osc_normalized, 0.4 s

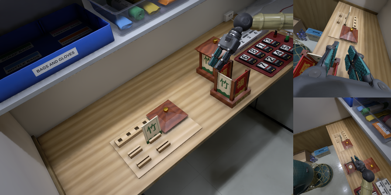R 736 -112 1117, 2 77 -64, 100 -3 0, 30. Camera 133 641 1901, 62 -34 -71, -61 -77 -17

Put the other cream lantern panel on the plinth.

[0.031, 0.590, 0.040, 0.003, 0.021, 0.002, 0.46]
